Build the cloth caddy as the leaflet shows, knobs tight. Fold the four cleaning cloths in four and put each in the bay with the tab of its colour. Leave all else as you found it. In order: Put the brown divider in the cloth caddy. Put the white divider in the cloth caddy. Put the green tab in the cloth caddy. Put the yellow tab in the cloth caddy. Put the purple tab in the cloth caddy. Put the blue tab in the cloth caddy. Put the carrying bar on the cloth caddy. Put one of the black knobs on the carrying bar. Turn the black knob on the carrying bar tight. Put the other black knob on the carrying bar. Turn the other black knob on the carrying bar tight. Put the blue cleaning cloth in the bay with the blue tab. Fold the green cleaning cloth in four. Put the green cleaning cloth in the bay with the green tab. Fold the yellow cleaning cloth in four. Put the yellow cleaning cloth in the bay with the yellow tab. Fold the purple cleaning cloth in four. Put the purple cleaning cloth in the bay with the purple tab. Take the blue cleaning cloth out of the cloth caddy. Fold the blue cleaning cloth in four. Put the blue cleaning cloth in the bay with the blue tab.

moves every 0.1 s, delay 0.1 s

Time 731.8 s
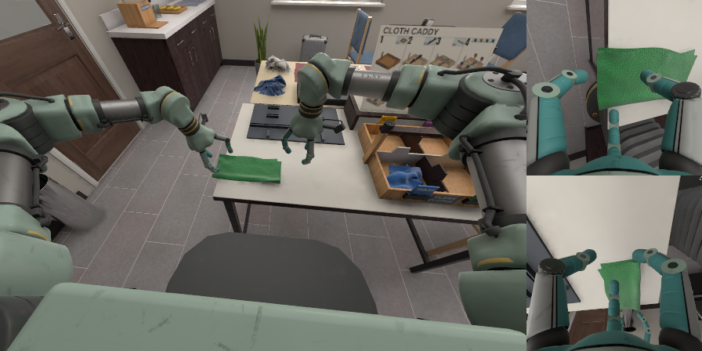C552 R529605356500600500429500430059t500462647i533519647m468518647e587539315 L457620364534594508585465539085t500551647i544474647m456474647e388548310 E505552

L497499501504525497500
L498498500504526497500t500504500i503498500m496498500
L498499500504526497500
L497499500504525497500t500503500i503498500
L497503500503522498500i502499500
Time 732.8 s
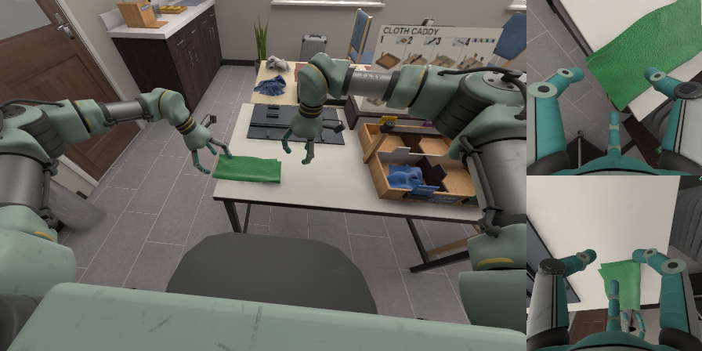C553 R529605356500600500429500430059t500462647i533519647m468518647e587539315 L455624365541591496591459491095t500556647i548472647m452472647e390553312 E505552

L501520499
L501519499e508509506
L501517499
L501514499
L500510499
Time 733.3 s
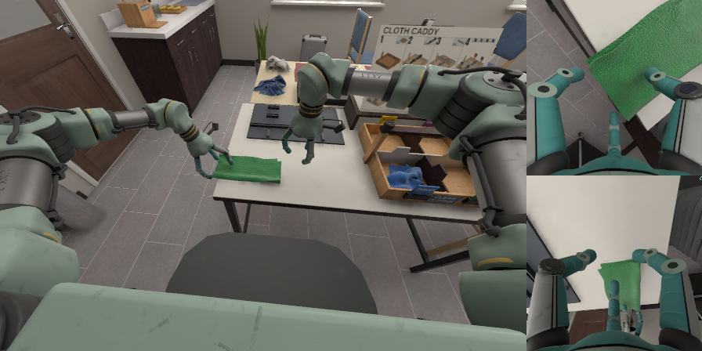C553 R529605356500600500429500430059t500462647i533519647m468518647e587539315 L455631365541591496591459491095t500556647i548472647m452472647e391555313 E505552

L500507498
L500505498
L501503498
hold
hold
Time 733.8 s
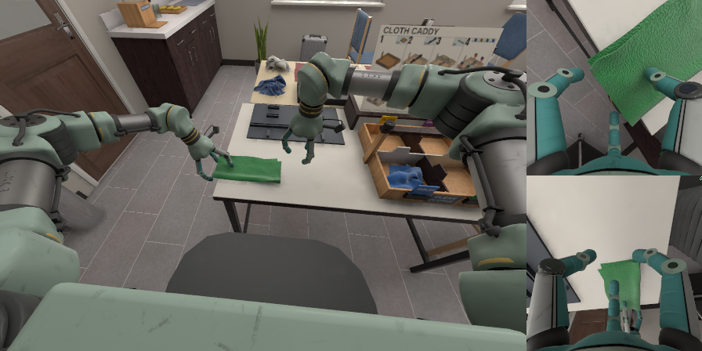C552 R529605356500600500429501430059t500462647i533519647m468518647e587539315 L455634365541591496591459491095t500556647i548472647m452472647e391557313 E505552

hold
Lt500497500i497502500m503502500
L502498499t500491500i490506500m511506500
L503498499t500498500i499501500m502501500
L504497499t500490499i491506499m509505499
Lt500498500i500501500m499500500
L504497498t500495500i497502500m502501500
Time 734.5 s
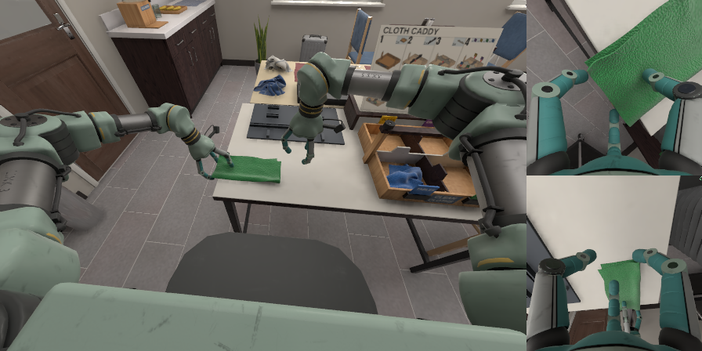C552 R529605356500600500429500430059t500462647i533519647m468518647e587539315 L455634365541591496591459491080t500551646i541477647m460477646e391557313 E505552

Li497502500m503502500
L504497498t500492499i489506498m511506498
L504497498t500495500i498501500m502501500
L504497499t500495500i495502500m504502500
L504497499t500488499i488507498m512507498
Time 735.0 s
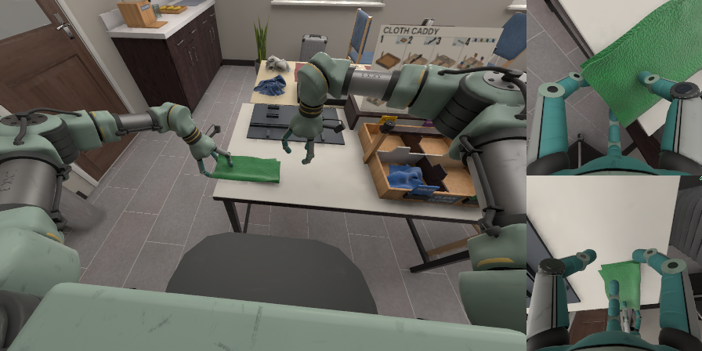C552 R529605356500600500429500430059t500462647i533519647m468518647e587539315 L457633365541591496591459491067t500545646i535480646m465480646e392557313 E505552

L504497499t500495500i498501500m502501500
Lt500499500i500500501
L503498498t500492499i492505498m508505498
L503497498t500484496i480511493m519511493
L503497498t500478494i474515488m526515489
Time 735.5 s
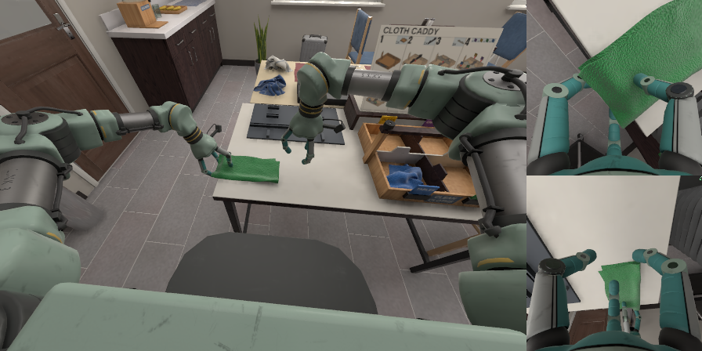C552 R529605356500600500429500430059t500462647i533519647m468518647e587539315 L458633365541591496591459491049t500537646i526485645m473485645e392556314 E505552

Lt500481494i480512490m520512491
L501498498t500489498i492506497m509506498
Lt500497501i501502503m499501503
L502498498t500501502i504500504m496500504
L502498498t500503503i507498505m493498505
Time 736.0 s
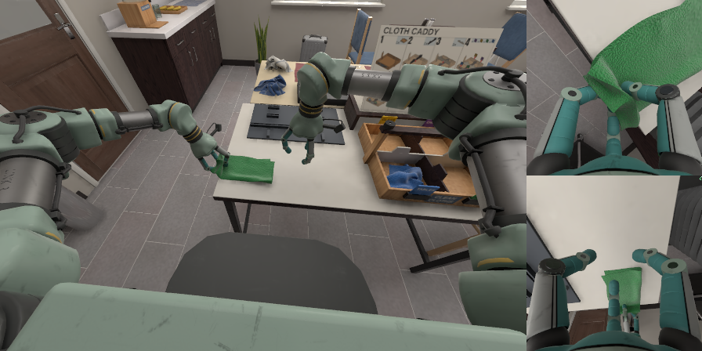C552 R530605356500600500429501430059t500462647i533519647m468518647e587539315 L458632365541591497591459491009t500520642i507494639m493494639e392556314 E505552

L501497498t500504503i511496505m490496505
L500496498t500504503i513495505m488495505
L500496499t500501503i508496504m492497504
L499495499t500501502i504498502m496498502
L499495499t500497500i496502499m504503499
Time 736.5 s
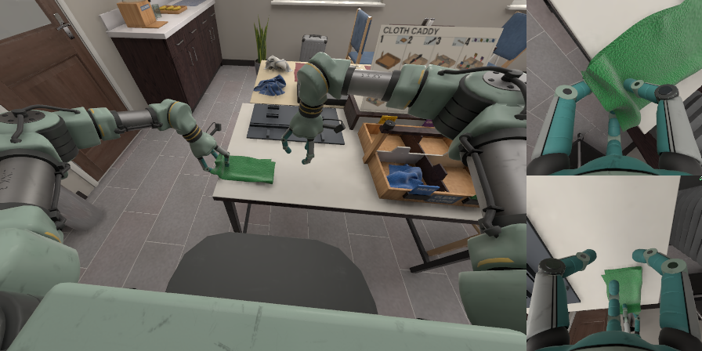C553 R529605356500600500429500430059t500462647i533519647m468518647e587539315 L457631365541591496591459491031t500524647i520488646m480488647e392555313 E505552

L499495499t500489495i485509493m515509493
Lt500482492i478513488m523513488
L500496499t500481490i477513485m523513485
L500496499t500487494i485509491m516510490
L500495499
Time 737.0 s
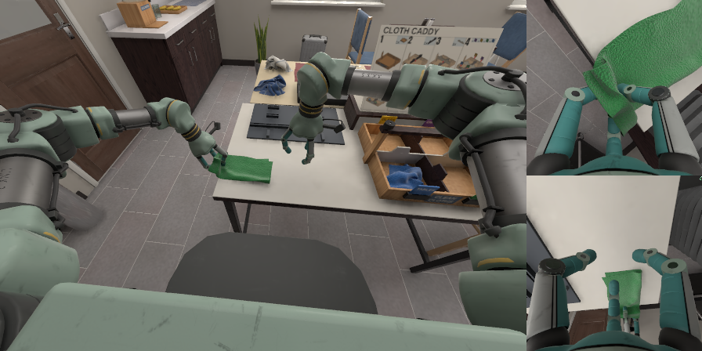C552 R529605356500600500429501430059t500462647i533519647m468518647e587539315 L457630365541591496591459491000t500511642i505497639m495496640e391555313 E505552

L500495499t500489495
L500495499t500488494i486508491m515509489
L501495498t500487494
L501495498t500487493m516510489
L501495498i485508490
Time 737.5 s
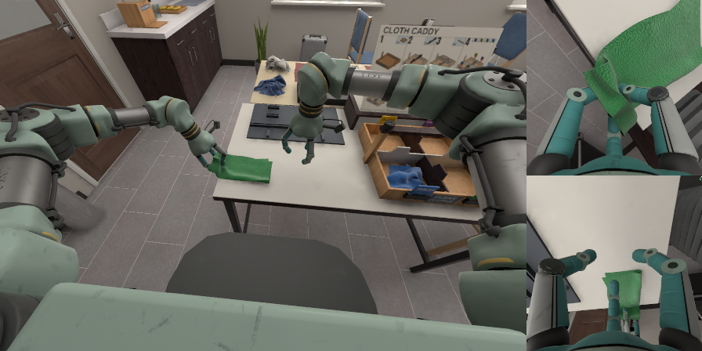C553 R529605356500600500429500430059t500462647i533519647m468518647e587539315 L457629365541591496591459491000t500511643i505497641m494496641e391554313 E505552

L501494499t500486492
Li485509490m517510488
L501495499
Li484509489
Lm517510487
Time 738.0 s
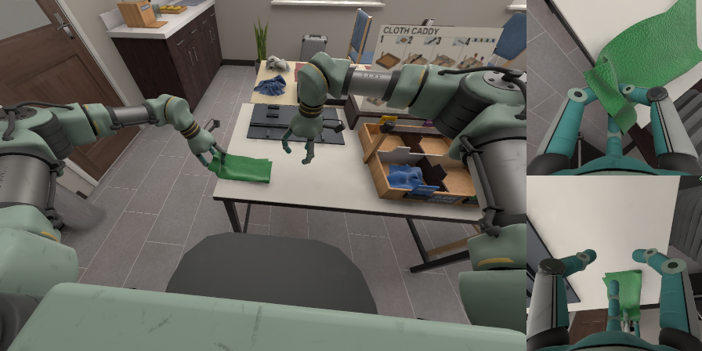C553 R529605356500600500429500430059t500462647i533519647m468518647e587539315 L457627365541591496591459491000t500511643i505497641m495496642e391553313 E505552

Lt500485492
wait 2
R502498497 L499498499
R504498496 L498497499500500499500m518511487
R507497494500501500500 L497496499
R510496492500502500500 L496495499
R513495490 L494494499500500498500t500485491i483510488
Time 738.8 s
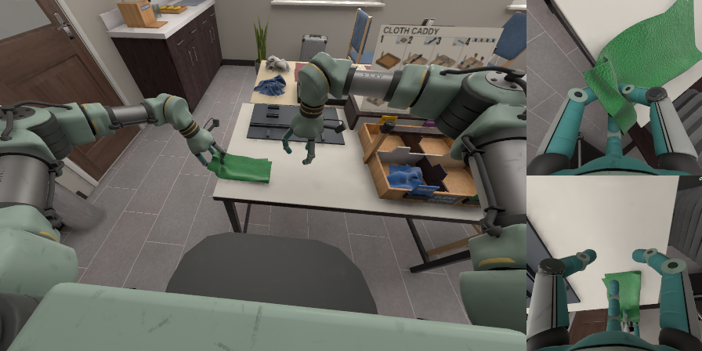C553 R530605355500600500428500430059t500462647i533519647m468518647e588539314 L456627365541591496591458491000t500511644i505497642m495496643e390553312 E505552

R516494488500503500500 L493493499500500498500m518511486
R519494486500503500500 L491492499500500497500
R521493484500504500500 L491492498500500497500t500484491
R523493482500504500500 L489491499500500497500
R524493481500504500500 L487490499500500496500
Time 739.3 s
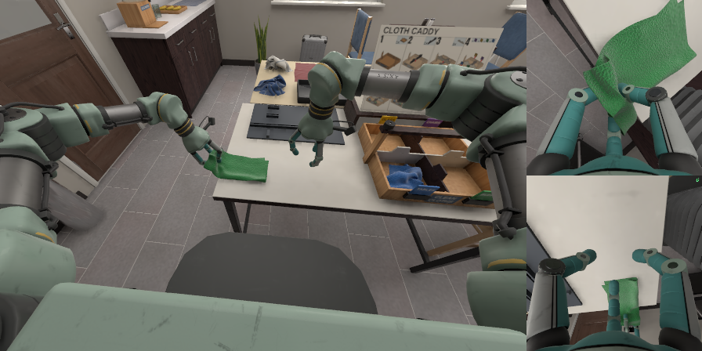C553 R536603351500600501426501433059t500462647i533519647m468518647e594538311 L453625365544590496589456491000t500511644i505498642m495496643e388553311 E505552

R525493481500504500500 L486490499
R525493481500504500500 L485489499499500497500
R525492482499505500500 L485490499
R524492482499505500500 L485490500500500498500
R524492482499505500500 L486491499500500498500
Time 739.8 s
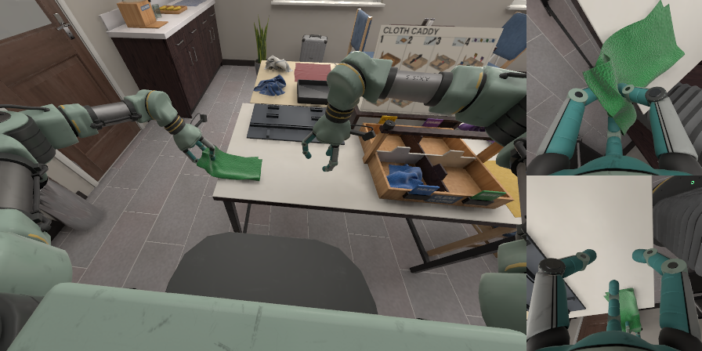C552 R546601344500600500422501437059t500462647i533519647m468518647e605537304 L447621365547588495588452492000t500511644i505497642m495496643e384552308 E505552

R524493482500504500500 L487492500
R522493483500504500500 L488493499
R520494484 L490494499500500499500
R517495486500503500500 L491495499
R515495488 L493495499
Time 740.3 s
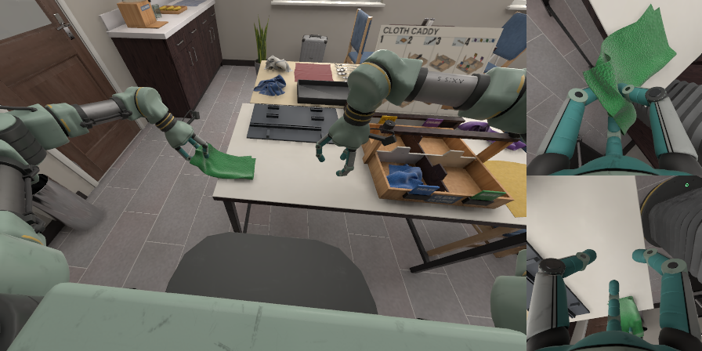C552 R554598338500600500419500442059t500462647i533519647m468518647e613536298 L443619365549587496587451492000t500511644i505497642m495496643e382552306 E505552

R511496491500502500500 L494496499
R508497493 L495496499
R505498495 L497497499
hold
hold
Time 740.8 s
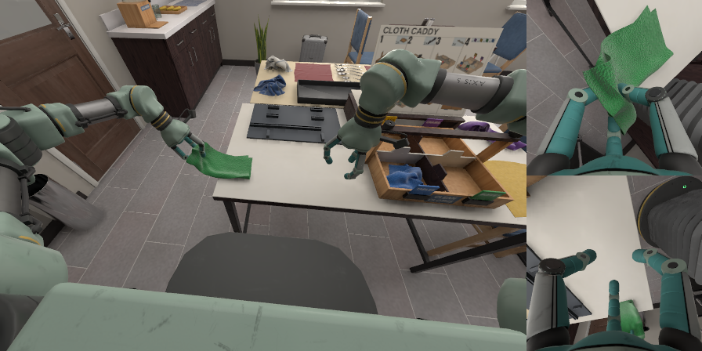C552 R557597336500600500418500443059t500462647i533519647m468518647e616536296 L440618365550587495586450492000t500511644i505497642m495496643e381552305 E505552

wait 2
L502497499
L505496498500500502500
L508495498500500504500
L510494498501500506500
L512492498501500508500
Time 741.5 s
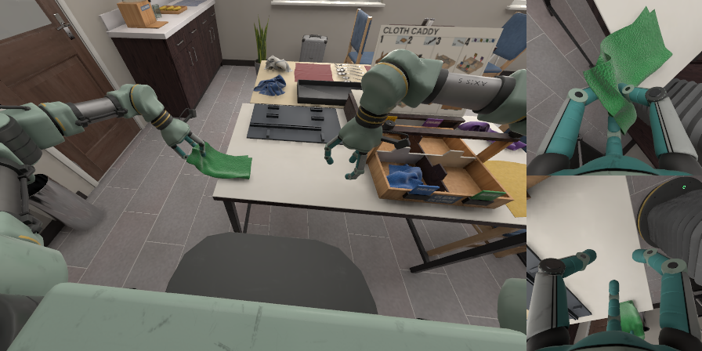C552 R558597336500600500418500443059t500462647i533519647m468518647e616536296 L441617365548587495587451492000t500511644i505497642m495496643e382551306 E505552

L514491498501500510500
L516491497501501511500
L517491497501500511500
L517492497501500512500
L517492498502499513500
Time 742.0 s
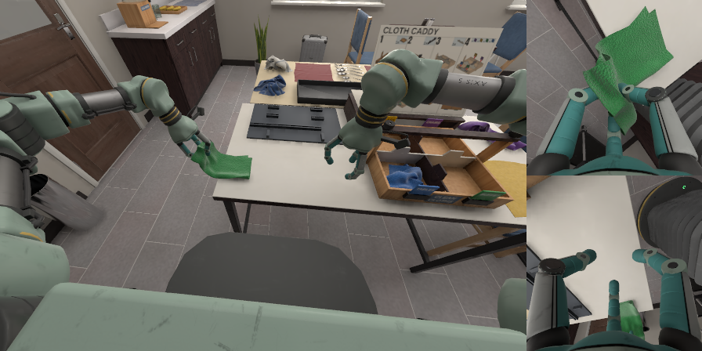C552 R557597336500600500418500443059t500462647i533519647m468518647e616536296 L447615365536593496593463491000t500511644i505497642m495496643e387546310 E505552

L517493497502499515500
L518493498502499515500
L518494498501499515500
L518495498501499515500
L518497498501499515500
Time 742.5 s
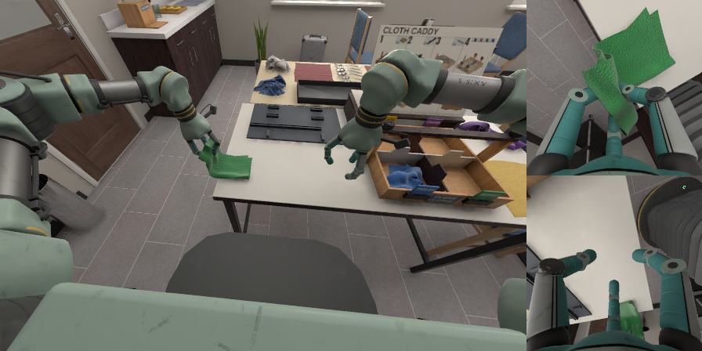C552 R557597336500600500418500443059t500462647i533519647m468518647e615536296 L452613364519598498598481492000t500511644i505498642m495496643e395539315 E505552

L517499498502499515500
L517501498502499515500
L517502498502499514500
L517504498501500514500
L517505498501500514500
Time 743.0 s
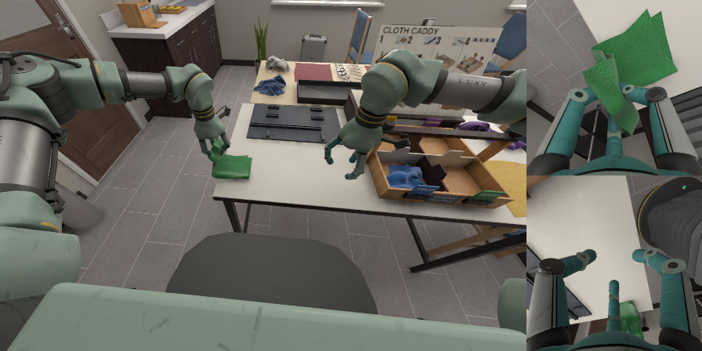C552 R557597336500600500418500443059t500462647i533519647m468518647e615536296 L458614364499600500600501493000t500511644i505498642m495497643e407535321 E505552

L516505498501499514500
L516506498501499514500
L515506498501499513500
L515508498501499512500
L514509498501499510500
